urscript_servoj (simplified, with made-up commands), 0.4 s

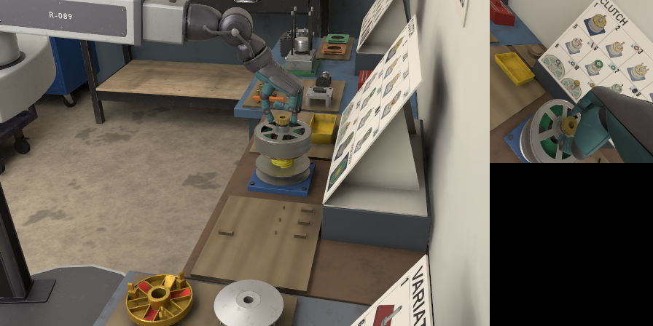R joints 2 82 63 -2 -50 2, 682 -12 160, -8 -1 -100, 99 -6 -8, 19, tips 16 21 122, 15 74 123, 6 36 87, -9 31 78, -18 32 70. Torso joints 702. Base. Camera 606 -1083 660, -1 87 -50, 100 -1 -4
servoj([0.0332, 1.4358, 0.063, -0.0382, -0.8744, 0.0409])
rq_move(202)
set_thumb([0.016, 0.021, 0.122])
set_index([0.015, 0.074, 0.123])
set_middle([0.006, 0.036, 0.087])
set_ring([-0.009, 0.031, 0.078])
set_little([-0.018, 0.032, 0.070])
set_torso([0.702])
set_base([0.000, 0.000, 0.0000])

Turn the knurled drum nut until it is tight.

servoj([0.1583, 1.4448, 0.109, 0.5123, -1.1525, -1.1468])
rq_move(204)
set_middle([0.006, 0.036, 0.086])
